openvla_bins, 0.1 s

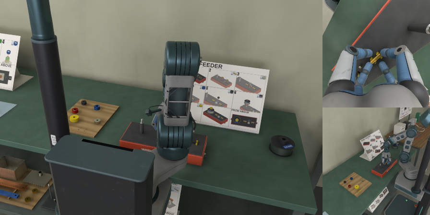R 29 113 1259, -4 85 52, 26 -49 83, 33, tips 0 -27 156, 29 0 157, 0 25 155, -29 0 157. Base. Camera 816, 5 -85 -52

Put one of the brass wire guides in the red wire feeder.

128 128 128 128 128 128 72 128 128 128 130 128 128 128 128 128 127 128 128 128 128 128
